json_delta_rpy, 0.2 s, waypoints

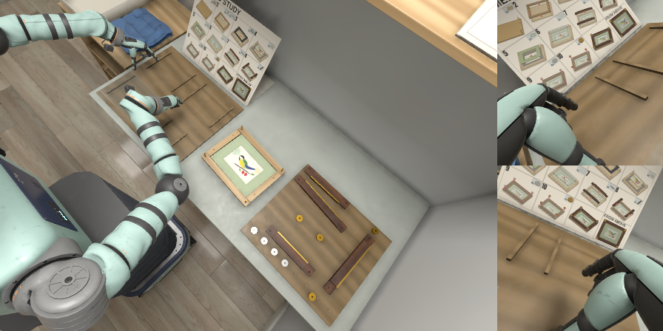R 522 154 85, 9 30 -95, 96 -27 1, 60, tips 13 -10 103, 13 88 104, 5 36 63. L 586 383 85, -7 -30 -95, -97 25 -1, 61, tips 13 11 103, 13 -89 104, 5 -36 62. Base. Camera 307 -380 871, 31 19 -93, 69 -72 8

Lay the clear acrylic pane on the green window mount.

{"right": {"position": {"x": 0.3, "y": 0.6, "z": -0.3}, "thumb": {"thumb_x": -0.2, "thumb_y": -0.1, "thumb_z": 0.7}, "index": {"index_x": 0.0, "index_y": 0.5, "index_z": 0.2}, "middle": {"middle_x": -0.8, "middle_y": 0.0, "middle_z": -0.5}}, "left": {"position": {"x": 0.2, "y": 0.5, "z": -0.6}, "grip": 0.75, "thumb": {"thumb_x": 0.5, "thumb_y": -0.5, "thumb_z": 0.2}, "index": {"index_x": 0.5, "index_y": 0.6, "index_z": -0.2}, "middle": {"middle_x": 0.0, "middle_y": 0.0, "middle_z": 0.5}}, "base": {"forward": -0.7, "left": -2.9, "turn_left": 0.9}}
